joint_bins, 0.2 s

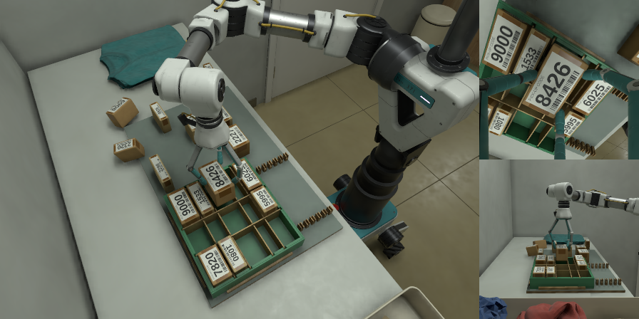R joints 107 43 -89 91 -81 94 48, 573 -138 137, 0 8 -100, -100 0 0, 75, tips 0 -43 201, 38 23 200, -37 23 200. Torso joints 245. Base. Camera 751 301 875, -28 -50 -82, -87 50 -1

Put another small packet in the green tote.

125 128 127 129 126 125 128 87 128 128 128 128 128 128 128 128 128 128 128 128 128
